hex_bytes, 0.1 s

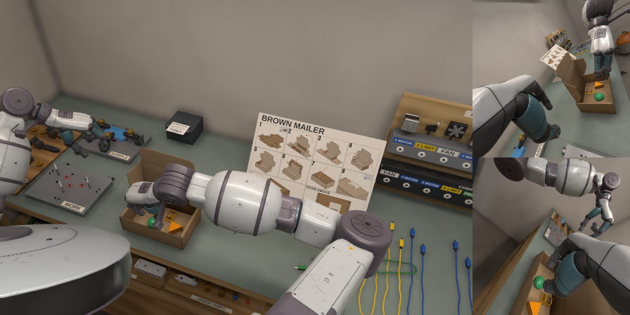R -230 879 709, 4 97 25, -91 -7 40, 28, tips 22 34 154, 30 82 155, 6 83 155. L -430 800 896, 24 97 6, -93 24 -27, 24, tips 21 -27 153, 22 -89 154, 8 -54 93. Base. Camera 1009, 2 68 74, 100 -3 0

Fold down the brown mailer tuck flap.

800800800800800800C28800800800800800800800800800800800800800800800CD48008008008008008008008008007908CF7BF
